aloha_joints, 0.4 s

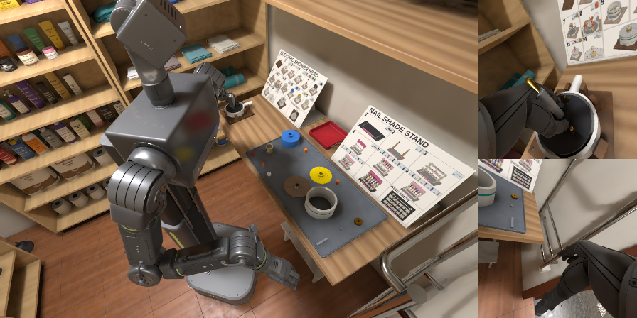R joints -17 18 -9 131 3 -75 19, 379 -199 138, 0 0 -100, 100 0 0, 81, tips 13 -10 103, 18 89 104, 3 90 105, -11 90 102, -24 88 86. L joints -42 13 76 74 57 -39 3, -47 692 65, 23 3 -97, -5 -100 -4, 20, tips 13 -23 104, 20 -56 105, 5 -57 105, -8 -36 47, -18 -35 43. Torso joints 930. Base. Camera 399 -407 925, -26 60 -75, 96 27 -11
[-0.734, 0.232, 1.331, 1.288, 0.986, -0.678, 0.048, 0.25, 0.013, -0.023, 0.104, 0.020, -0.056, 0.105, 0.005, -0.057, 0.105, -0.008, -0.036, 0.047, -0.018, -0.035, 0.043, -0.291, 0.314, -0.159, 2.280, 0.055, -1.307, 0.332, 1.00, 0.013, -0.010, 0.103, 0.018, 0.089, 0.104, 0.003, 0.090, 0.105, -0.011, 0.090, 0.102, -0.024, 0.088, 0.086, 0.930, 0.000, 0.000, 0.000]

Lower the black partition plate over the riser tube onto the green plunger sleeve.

[-0.731, 0.230, 1.328, 1.290, 0.970, -0.676, 0.056, 0.24, 0.013, -0.023, 0.104, 0.020, -0.056, 0.106, 0.005, -0.057, 0.105, -0.008, -0.036, 0.048, -0.018, -0.035, 0.042, -0.290, 0.314, -0.159, 2.280, 0.056, -1.308, 0.332, 1.00, 0.013, -0.010, 0.103, 0.018, 0.089, 0.104, 0.003, 0.090, 0.105, -0.011, 0.090, 0.102, -0.024, 0.088, 0.086, 0.930, 0.000, 0.000, 0.000]
